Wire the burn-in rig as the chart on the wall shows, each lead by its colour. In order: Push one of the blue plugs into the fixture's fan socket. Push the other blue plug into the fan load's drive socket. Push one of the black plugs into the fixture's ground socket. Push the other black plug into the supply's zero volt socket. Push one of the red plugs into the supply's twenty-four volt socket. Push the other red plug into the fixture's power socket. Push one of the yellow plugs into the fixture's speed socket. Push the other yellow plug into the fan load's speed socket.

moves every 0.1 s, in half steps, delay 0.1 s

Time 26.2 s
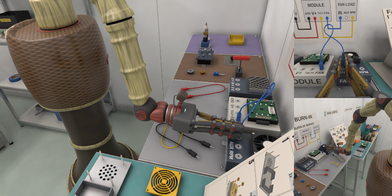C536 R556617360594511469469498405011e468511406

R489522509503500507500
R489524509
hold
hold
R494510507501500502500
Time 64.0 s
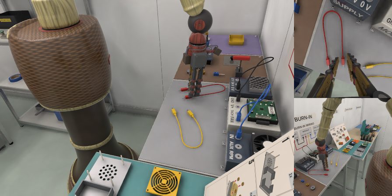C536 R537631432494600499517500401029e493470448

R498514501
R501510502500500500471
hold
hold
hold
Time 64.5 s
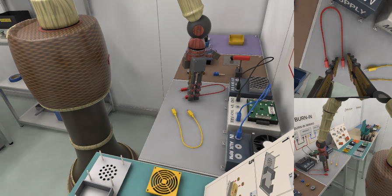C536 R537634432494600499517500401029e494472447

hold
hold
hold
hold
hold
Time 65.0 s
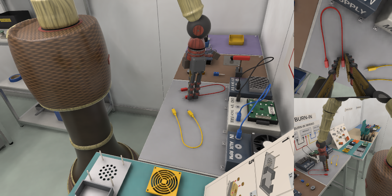C536 R537634432494600499517500401012e494472447

hold
hold
hold
R498484501
R499468503499500498500
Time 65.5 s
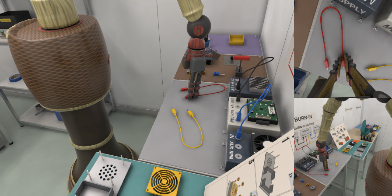C536 R537634432494600499517500401011e494472447

R507440501498500494500
R517416504501500491500
R540394503510500487500
R557392502524504486500
R566410497541506483500
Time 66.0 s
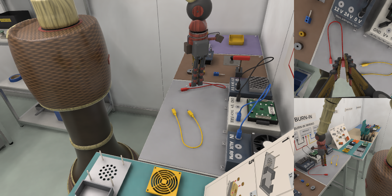C536 R544613432502600505516504401011e486457448

R567432494554506480500
R562452492563508470500
R557462491565510458500
R549472493562512446500
R546478496558518435500
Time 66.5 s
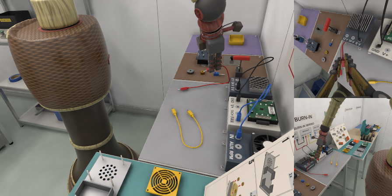C536 R559601431530581550518546413011e481463430

R545486499552524427500
R541494500537532422500
R539500499522542422500
R536504503500548426500
R534510503479554433500
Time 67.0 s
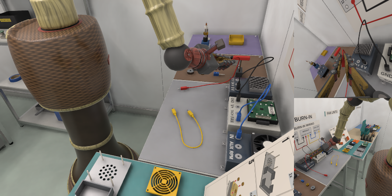C536 R570600430581531550529552420011e477484423

R533514506457556442500
R528524506441558451500
R524538501440550464500
R517552499448538478500
R509550496469522489500
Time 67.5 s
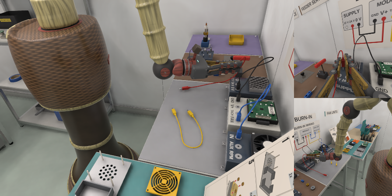C536 R578608431600507503503504400011e483502440

R501538497488510496500
R497520499
R496504502
hold
hold
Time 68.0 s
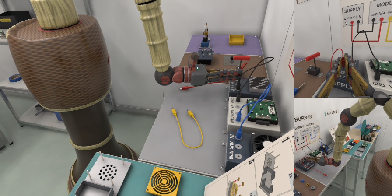C536 R579613430600506499499499400011e484508442

hold
R499506503
R498514505
R498516505
R497512503
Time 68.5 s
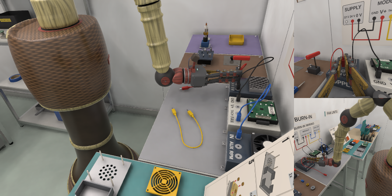C536 R579616431600506499499499400011e484511442

R498510501
R496510502498500501500
R494508502
hold
hold
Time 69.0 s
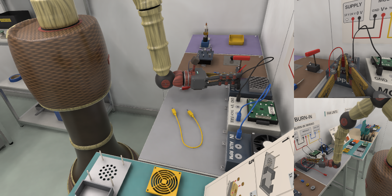C536 R579618431600505499499498400011e485513442

hold
R496504502
R496512502
R494520502
R493526503500500504500
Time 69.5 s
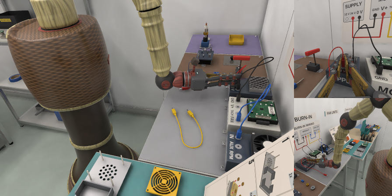C536 R579619431600505499499498400011e485515442

R493526503
Re485510511
R494508502e485504511
R496496502502502504500e486496508
R496500502e495498504
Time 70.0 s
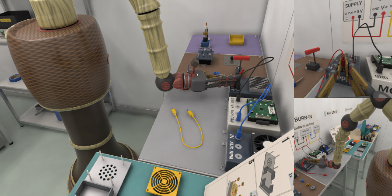C536 R579620431600505499499498400011e483516443

R494506502501500502500e503504501
R494508502
hold
hold
R496502502
R498496501501500502510
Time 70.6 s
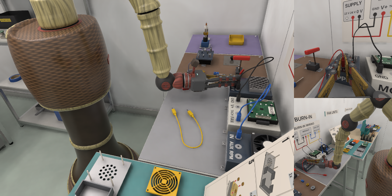C536 R579620431600505499499498400011e483516443

hold
hold
hold
hold
hold
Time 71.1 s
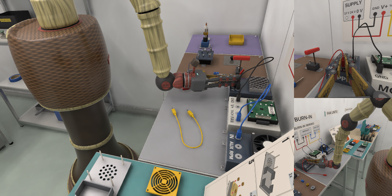C536 R579620431600505499499498400016e483516443

R497494503
hold
hold
R498496501
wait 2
R486496502501500502500
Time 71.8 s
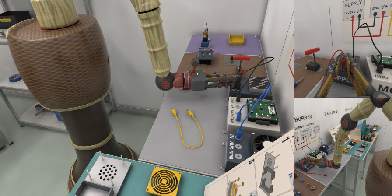C536 R579620431600506499499498400021e483515443

R471494503502502506500
R445488503505504513500
R424480504512502519500
R406468504536490524500
R404460503562476529508
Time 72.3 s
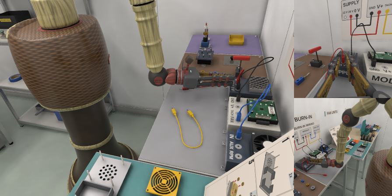C536 R567618432599516498497505400021e478502440

R416460502575466534500
R434466503571460540500
R448472506557458548500
R456474508540456555500
R458474513519456561500
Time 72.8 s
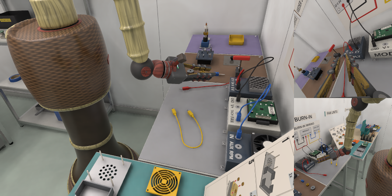C536 R550610433583538540512559420025e469481422

R459478515502456566500
R460480519482460570500
R461484521464466571500
R461486525450470566500
R458492528442474559500
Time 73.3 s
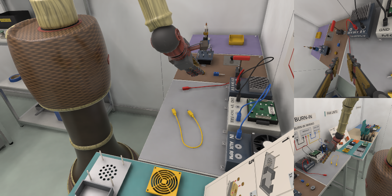C536 R540606437534578553502556417029e475458430

R458500530439480545500
R460506529440484533500
R460512529445484523500
R459524528451484518500
R465532525464488513500
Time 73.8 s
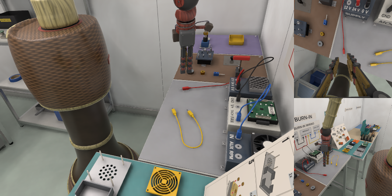C536 R530608444499599511504511401029e482447453

R478530516482492508500
R492520506
hold
hold
hold
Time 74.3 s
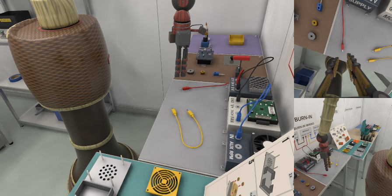C536 R526614447494600500509500400029e485450457

hold
R530528505500502500500
R560558508500504500500
R560574510498506501500
R542564507
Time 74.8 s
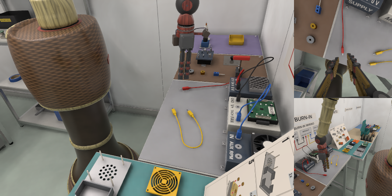C536 R533621448493600500507500400029e493461458

R512546504499502498500
R496532502
R493520499
R496518500
R500514500
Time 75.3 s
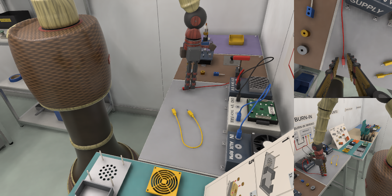C536 R536632448493600499505500400029e496468457

R498512501
R498504501
R496500502
hold
hold
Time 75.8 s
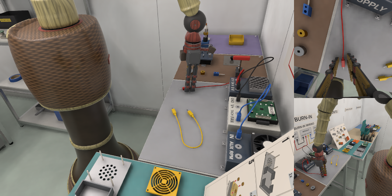C536 R537634448494600499505499400029e497470457

R496496502500500500471
R496494502
R498494501
hold
hold
